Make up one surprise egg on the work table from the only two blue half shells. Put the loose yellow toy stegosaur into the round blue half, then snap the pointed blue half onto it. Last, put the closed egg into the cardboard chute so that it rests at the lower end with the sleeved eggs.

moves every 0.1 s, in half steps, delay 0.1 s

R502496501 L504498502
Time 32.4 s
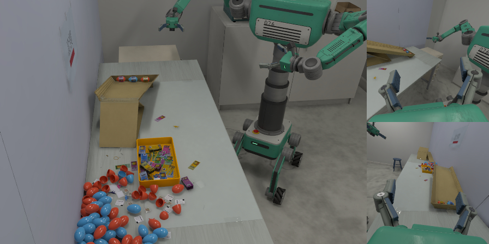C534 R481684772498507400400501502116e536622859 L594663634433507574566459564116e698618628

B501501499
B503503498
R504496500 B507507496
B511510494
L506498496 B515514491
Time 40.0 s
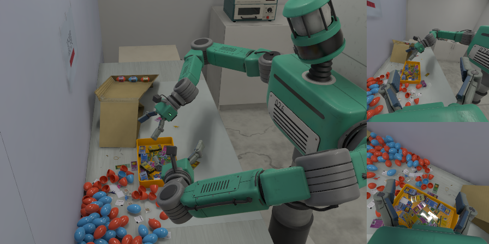C534 R462704538431563464457504590116e520663640 L496663459501507600591459502116e568618385

R431578468509512489500
R440570478506510490500
R454554486506506491500e477526450
R468538489505504493500
R483518495
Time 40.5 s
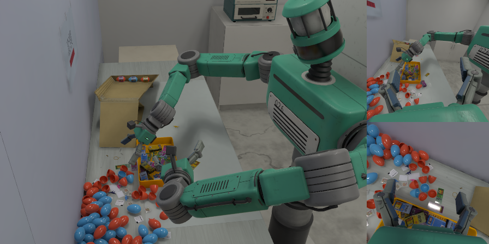C534 R445724530436573476466501594116e508670621 L496663459501507600591459502116e568618385

hold
hold
R502496501
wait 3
R504494500
hold
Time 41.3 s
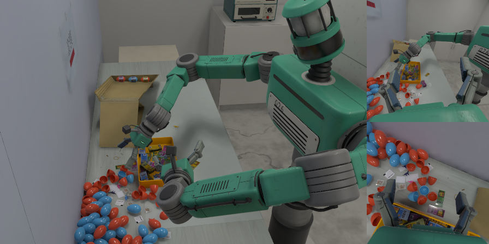C534 R442726529437574477466500594116e507671619 L496663459501507600591459502116e568618385

hold
hold
R501510498502498494474
R499524497505496487460
R499534497508494481460
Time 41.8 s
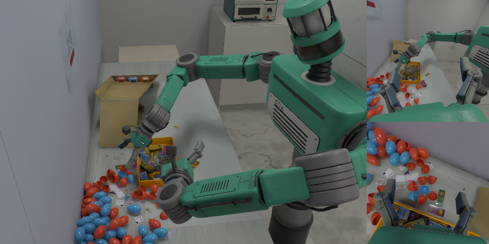C534 R442728529439576478466500594116e507671619 L496663459501507600591459502116e568618385

R499534497508492481460
R502530496506494485460
R503522499505496489460
R503512499503498493463
hold
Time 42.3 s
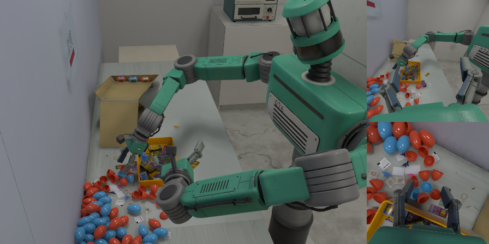C534 R442736528451585479461500592050e505671614 L496663459501507600591459502116e568618385

hold
hold
R503500499498498504500
R501506498497498507500
R501508498497498507500
R500504500497500507500
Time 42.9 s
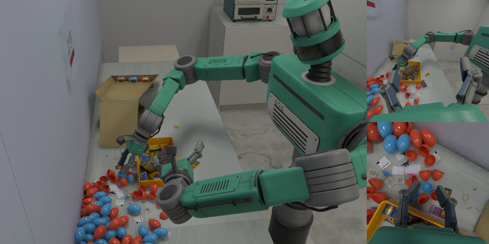C534 R442738528450584478460500592038e505672614 L496663459501507600591459502116e568618385

R501500498
R503500499
R499504497
R494508498
R495508496
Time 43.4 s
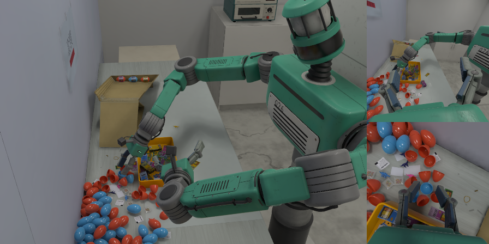C534 R441739528448582477460500592038e506673614 L496663459501507600591459502116e568618385

R495506496
R497506497
R497506497
R497506497
R497506497
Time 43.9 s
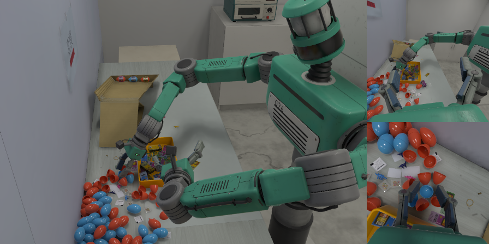C534 R439742527448582477460500592038e505675613 L496663459501507600591459502116e568618385

R498502499
R500498500
hold
R503496499500500500487
hold
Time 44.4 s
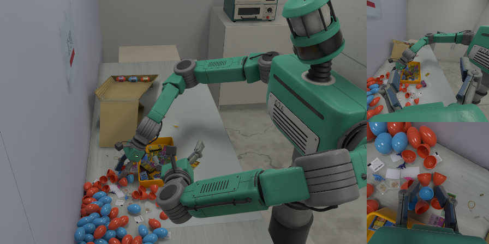C534 R438743527448582477460500592038e505675612 L496663459501507600591459502116e568618385

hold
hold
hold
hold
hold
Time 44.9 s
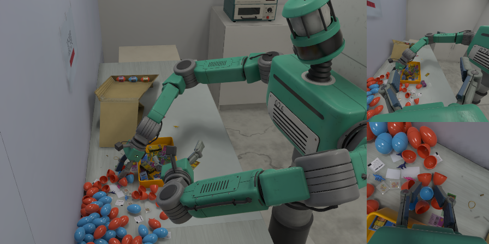C534 R438743527448582477460500592030e505675612 L496663459501507600591459502116e568618385

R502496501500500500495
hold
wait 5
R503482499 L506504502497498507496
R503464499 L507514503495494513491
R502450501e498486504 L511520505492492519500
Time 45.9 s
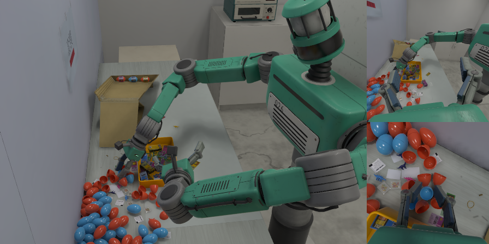C534 R438741527448582477460500592028e505675612 L496664460500509600593462503116e568618384

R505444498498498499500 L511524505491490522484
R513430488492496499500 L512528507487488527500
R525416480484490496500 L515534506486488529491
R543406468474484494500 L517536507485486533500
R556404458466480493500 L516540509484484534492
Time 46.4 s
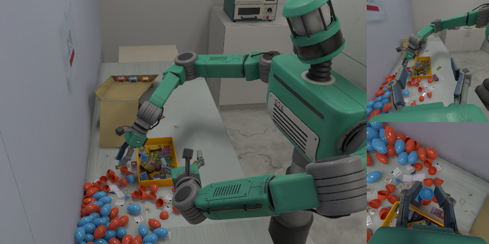C534 R442724524451581468456508589031e505668616 L499672461487517598598485516092e572618380

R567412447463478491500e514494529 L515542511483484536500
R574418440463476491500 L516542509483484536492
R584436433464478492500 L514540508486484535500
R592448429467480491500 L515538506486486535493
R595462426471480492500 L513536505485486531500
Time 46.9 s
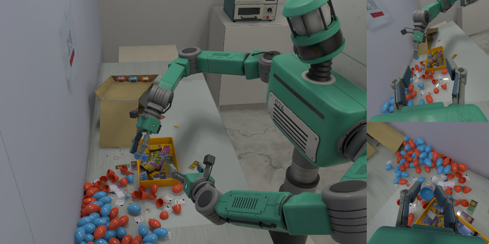C534 R461704509465568436442538572031e508665624 L502683464466523591593520530073e578626371

R597470425471482492500e497526486 L512532507486488529494
R597474425473482493500e495532481 L512528507489488526500
R593474430473482493500e494536472 L511526505490490524496
R584474437476484495500 L509522504492492520500
R575478444479486494500 L509518504492492519500
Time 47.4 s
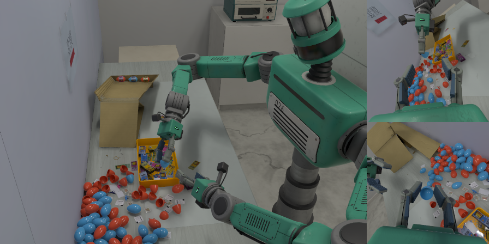C534 R485697490481552417435557550028e508671620 L504692466452523585582545535060e584646363

R559482457483490495500 L509516506494492515500
R545486469486492497500 L507512503495494513500
R526492485 L506504502
L502500501498498504497
hold
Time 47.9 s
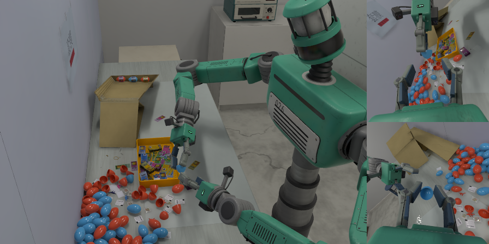C534 R496694482488542410434564539028e507677615 L506696466445521581575555536060e589662361

L501498503500500500500
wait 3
R502496501
hold
L504496502
L506494502
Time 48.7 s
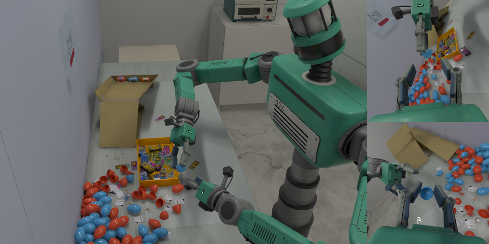C534 R496694482488543410434564539028e507677615 L506696466445521581575556536057e589662361

hold
hold
hold
L492502514500502500500
L483504526499504502500
L479506530
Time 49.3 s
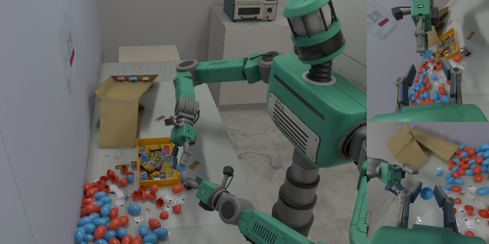C534 R496694482488543410434564539028e507677615 L505696467446521581575556536057e588662361

L482504529497502501495
L487504527
L489502521499500502492
L491502518
L493500517500500500491
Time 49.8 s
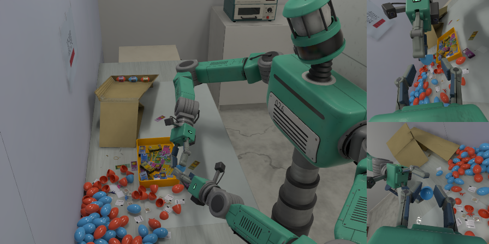C534 R496694482488542410434564539028e507677615 L500698474447521582575557534055e581665366

L493500517
L492500514
L496500509
L500498504
hold
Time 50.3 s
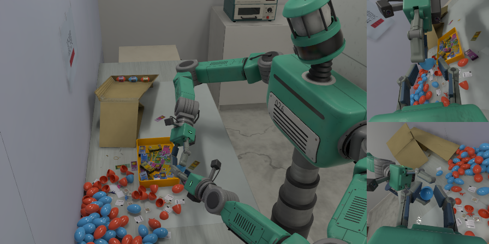C534 R496694482488542410434564539028e507677615 L498698478447521582575557534046e578667369

hold
L502498501500500500479
hold
hold
hold
hold
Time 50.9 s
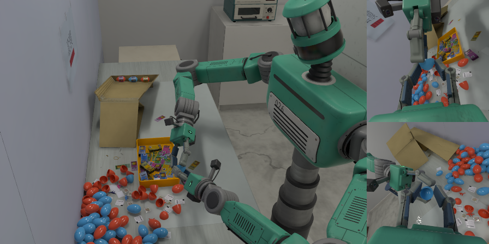C534 R496694482488542410434564539029e507677615 L498699478447521582575557534031e578667369

hold
L502496501500500500493
L503496499500500500504
hold
hold
hold
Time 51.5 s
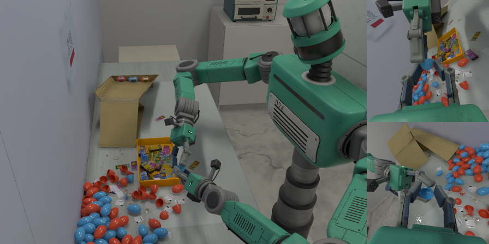C534 R496694482488542410434564539030e507677615 L498698478447521582575557534029e578667369

hold
hold
R504498502499500502518
hold
hold
R502498501 L502496501
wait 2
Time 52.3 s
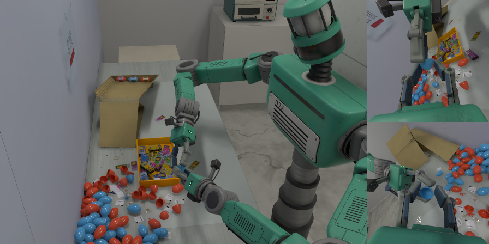C534 R496694482488542410434564539041e507677615 L498698478447521582575557534029e578667369

L504498502
hold
R504492512
R506482533
R504476554504498500500
R492480566516498498500e512450546
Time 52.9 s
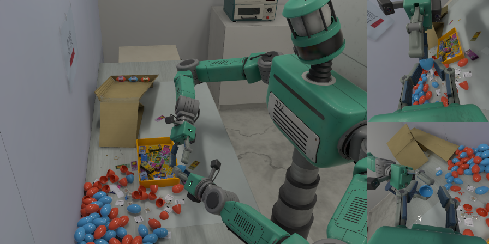C534 R496692485488542410433564539048e508676618 L498699478447521582575557534028e578667369

R472500564531498498500e503444529
R448524552547496496500e487448495
R429542542559494494500
R421550541566492492500
R413556544570492492497
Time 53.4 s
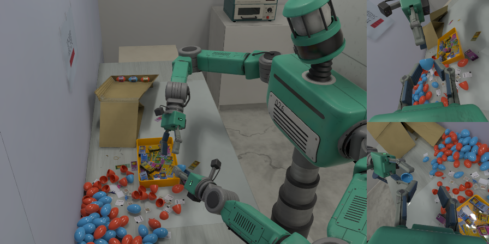C534 R486696500492568427434551555048e507663622 L498698478447521582575557534028e578667369

R409560547568494491500
R407564548566494492495
R408566546561494495500
R417568544554496496500
R431572537542498498500e483520409
